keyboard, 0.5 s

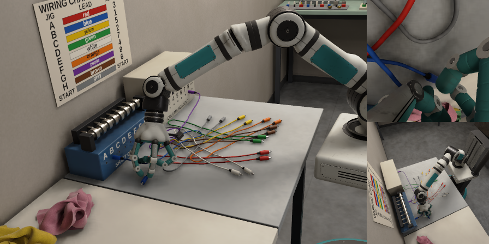R -156 647 1019, -17 87 -47, -30 -50 -81, 35, tips 0 28 100, 26 -8 108, 14 20 147, -14 20 147, -26 -9 108. Camera 666, -3 43 90, 100 8 0

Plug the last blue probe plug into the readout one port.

> a3 f1 w1 q4
